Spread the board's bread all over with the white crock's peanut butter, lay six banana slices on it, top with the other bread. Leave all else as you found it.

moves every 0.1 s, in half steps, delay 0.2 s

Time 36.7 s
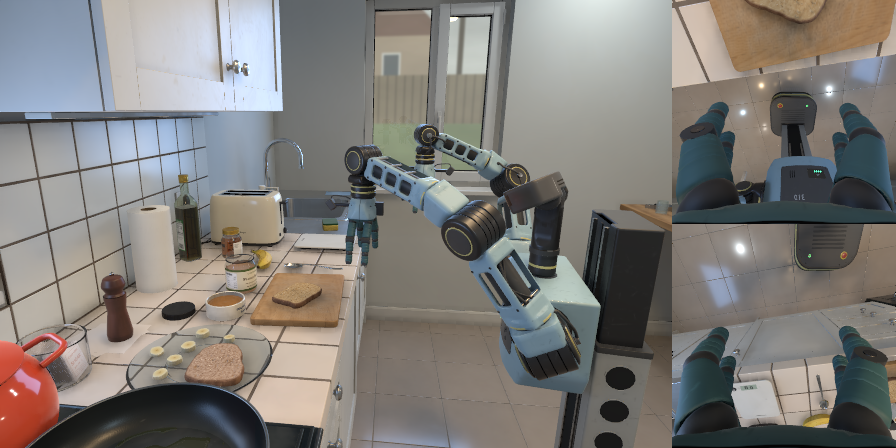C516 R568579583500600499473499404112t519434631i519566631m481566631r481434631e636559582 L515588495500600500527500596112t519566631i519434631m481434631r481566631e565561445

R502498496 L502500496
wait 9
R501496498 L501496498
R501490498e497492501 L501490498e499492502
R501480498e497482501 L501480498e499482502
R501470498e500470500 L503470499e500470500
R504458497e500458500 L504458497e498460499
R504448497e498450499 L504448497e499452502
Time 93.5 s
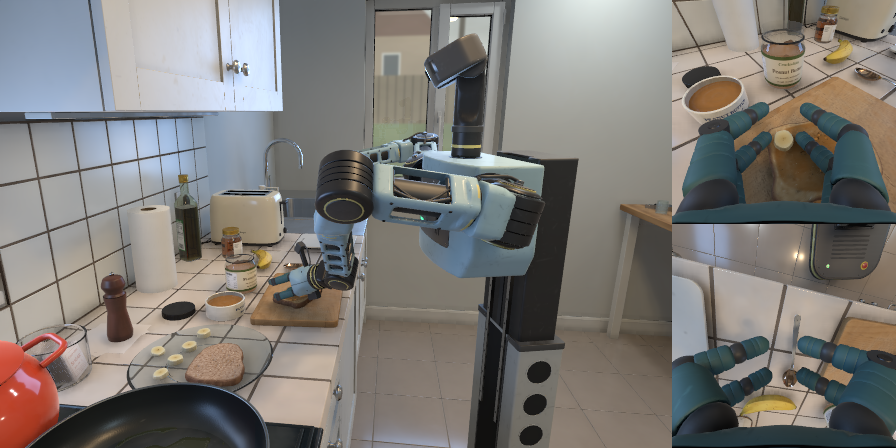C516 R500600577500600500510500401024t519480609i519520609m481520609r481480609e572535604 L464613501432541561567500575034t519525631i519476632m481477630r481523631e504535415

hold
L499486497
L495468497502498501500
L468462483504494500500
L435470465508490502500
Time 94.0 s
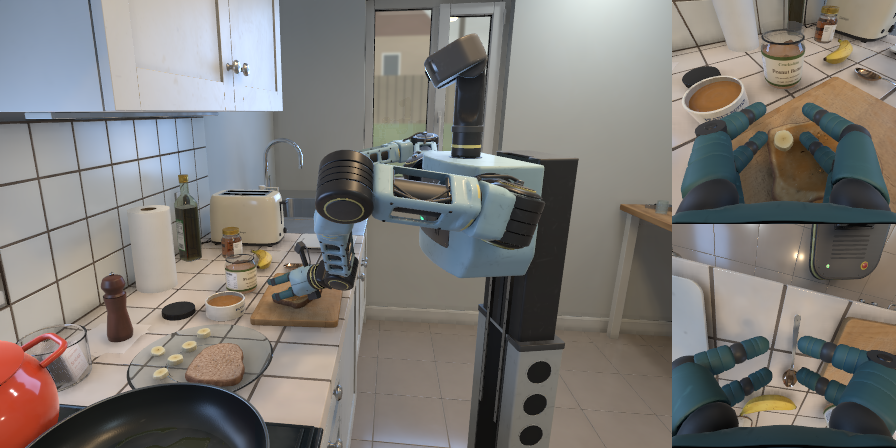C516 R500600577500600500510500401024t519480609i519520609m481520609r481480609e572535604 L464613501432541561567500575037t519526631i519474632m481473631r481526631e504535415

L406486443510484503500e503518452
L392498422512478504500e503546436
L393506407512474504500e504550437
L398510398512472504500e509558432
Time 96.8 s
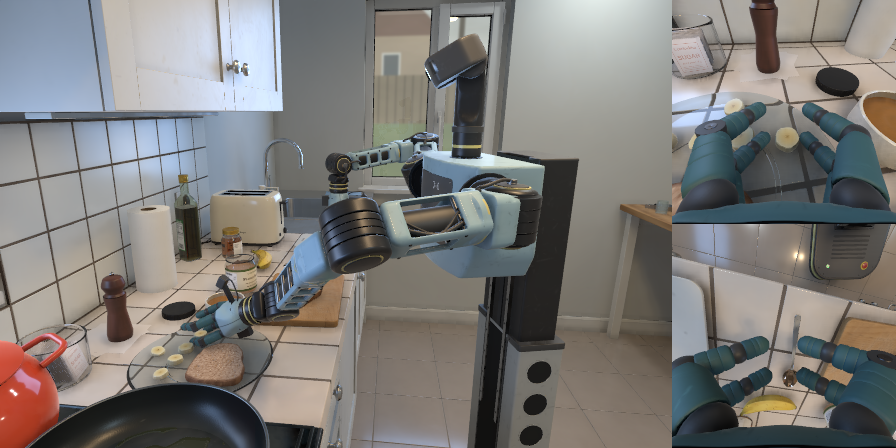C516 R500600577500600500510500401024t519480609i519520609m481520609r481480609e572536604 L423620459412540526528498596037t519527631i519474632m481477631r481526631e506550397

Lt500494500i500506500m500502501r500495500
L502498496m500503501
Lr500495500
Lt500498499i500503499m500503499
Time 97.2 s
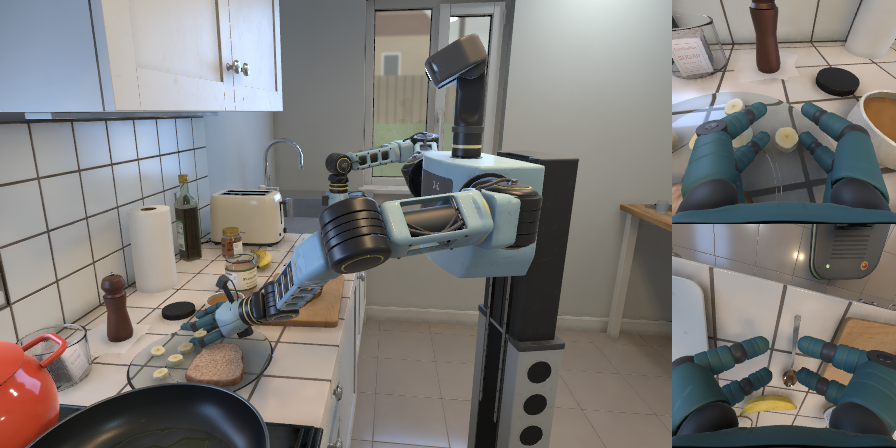C516 R500600577500600500510500401024t519480609i519520609m481520609r481480609e572536604 L423620459412540526527498596032t519524631i519476632m481477631r481525631e506550397

Lt500499500m500502500r500498500
L502498501
Lm500502500
Lr500498500
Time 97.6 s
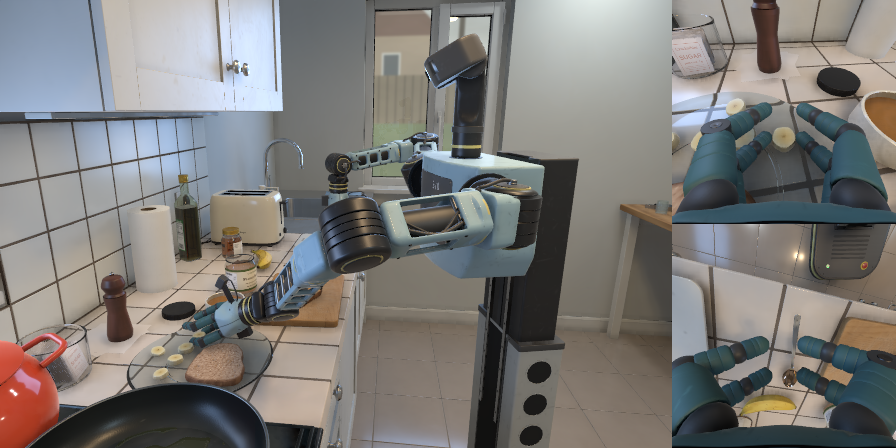C516 R500600577500600500510500401024t519480609i519520609m481520609r481480609e572536604 L423620459412540526527498596024t519520631i519480631m481478631r481522631e506550396

hold
Lm500503499
L504494497r500498499
L504486497
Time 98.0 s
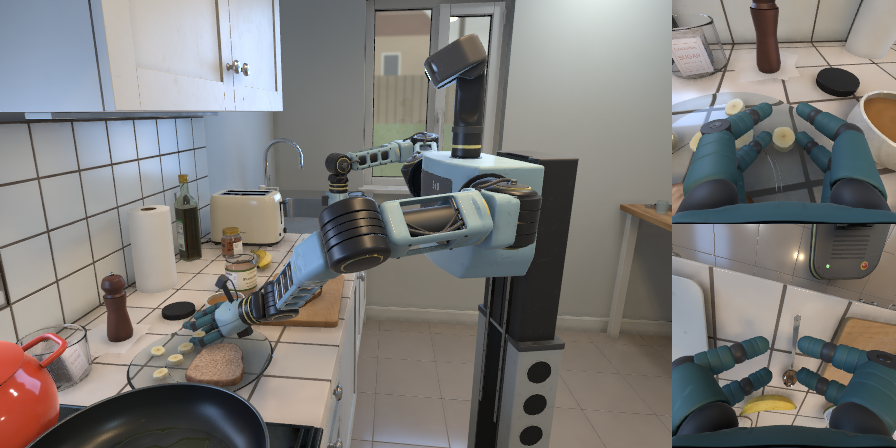C516 R500600577500600500510500401024t519480609i519520609m481520609r481480609e572536604 L423620459412540526527498596024t519520631i519480631m481478632r481521632e506550396

L502474496m500503499r500497499
L501460498
L501460498m500503499
L503472499
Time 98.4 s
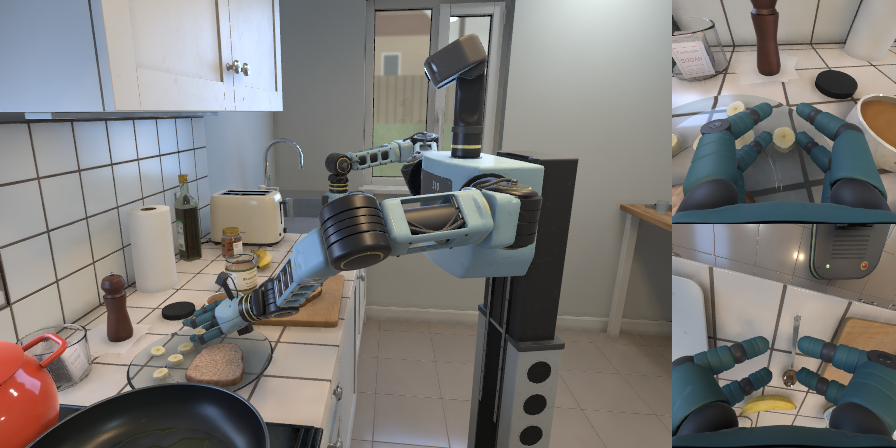C516 R500600577500600500510500401024t519480609i519520609m481520609r481480609e572536604 L423618459412540526527498596024t519520631i519480631m481479631r481521631e506548396

Lr500496499
hold
hold
hold
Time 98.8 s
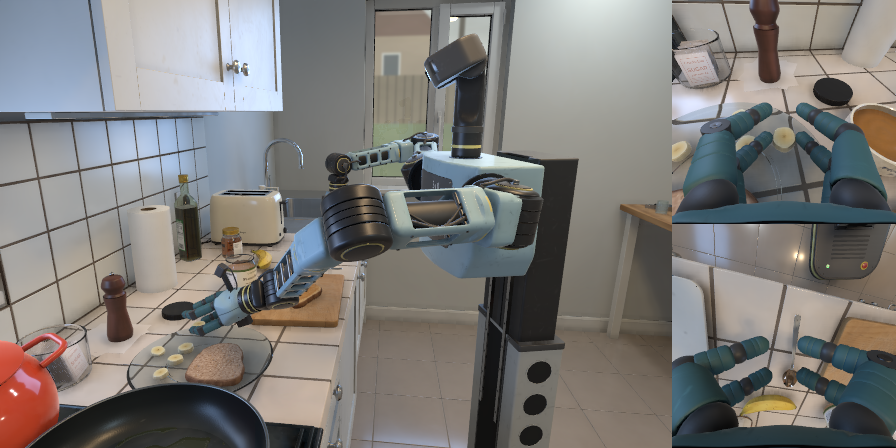C516 R500600577500600500510500401024t519480609i519520609m481520609r481480609e572536604 L423614459412540526527498596024t519520631i519480631m481479631r481521631e507545395

L527490526500508500500
L554484556500514500500m500503499r500496499
L578480583500520500500
L590484595499522502500
L594486600501522503500m500504500
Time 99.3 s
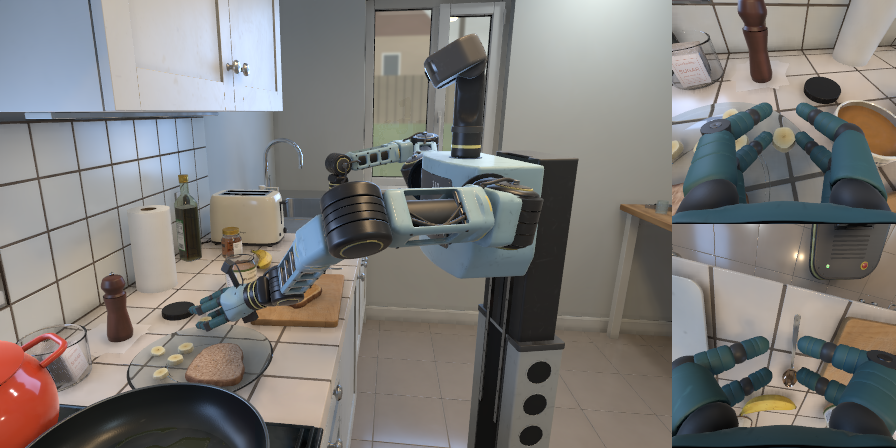C516 R500600577500600500510500401024t519480609i519520609m481520609r481480609e572536604 L428612464413541530531498595024t519520631i519480631m481479631r481521631e507544395

L595488603501524503500
L597490604501524503500
L597490604501524503500r500495499
L597490604503524504500m500504499
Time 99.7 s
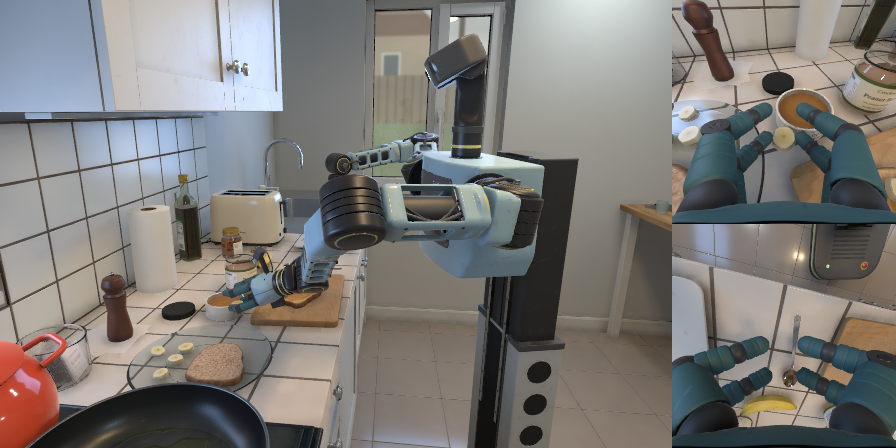C516 R500600577500600500510500401024t519480609i519520609m481520609r481480609e572536604 L442610481417540540543499590024t519520631i519480631m481479632r481521631e506542399

L597492604503526504500
L597494604502528505500
L596494601503530506500
L589500593505534507500m500504498
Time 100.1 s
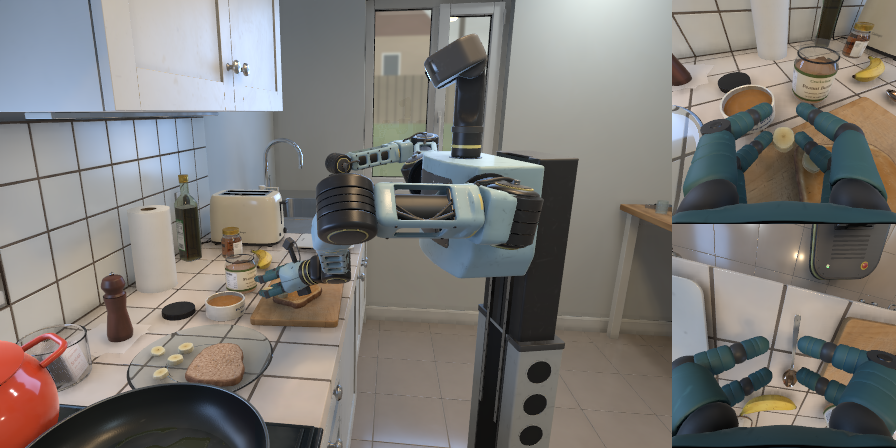C516 R500600577500600500510500401024t519480609i519520609m481520609r481480609e572536604 L457609498423538551555499584024t519520631i519480631m481479632r481520631e504543407

L578508580505534507500
L553522553503526506500
L531530528
L513526509
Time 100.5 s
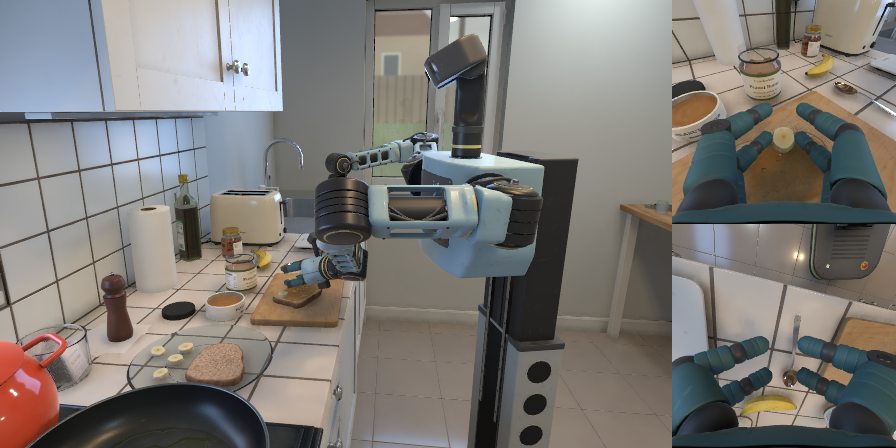C516 R500600577500600500510500401024t519480609i519520609m481520609r481480609e572536604 L471609513431534564568500573024t519520631i519480631m481479631r481520631e502545415

hold
hold
hold
L501500498r500496499
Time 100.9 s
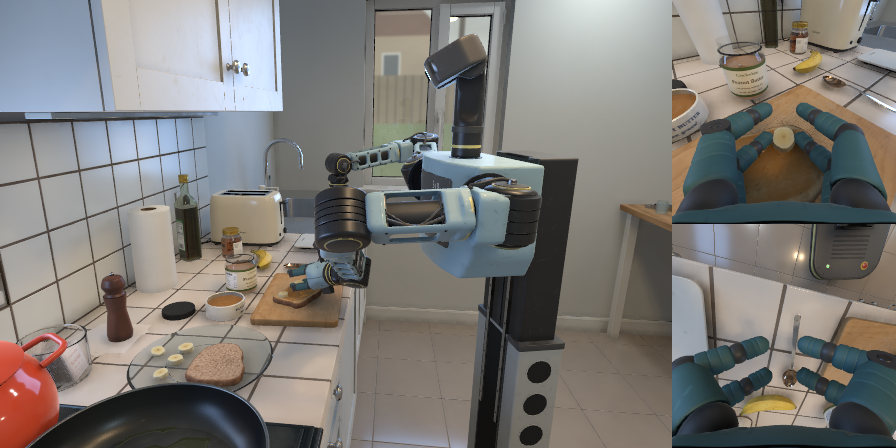C516 R500600577500600500510500401024t519480609i519520609m481520609r481480609e572536604 L473613516434533567571500570024t519520631i519480631m481479631r481520631e502549417

hold
Lt500506500i500494501m500498500r500502500
Lm500497500r500504500
Li500495500m500496499
Lm500497500r500504500
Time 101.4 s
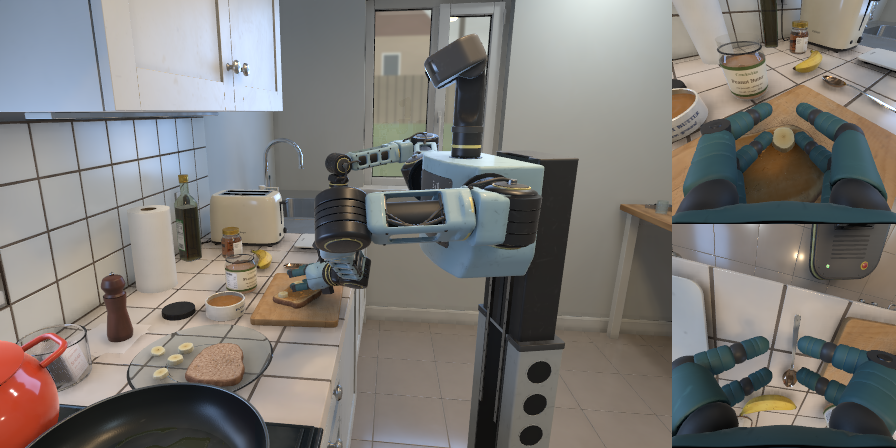C516 R500600577500600500510500401024t519480609i519520609m481520609r481480609e572536604 L473613516434533568571500570026t519521631i519479631m481479631r481521631e502549417

Lm500497500
hold
L502490496
L502472496
L486464479502496501500
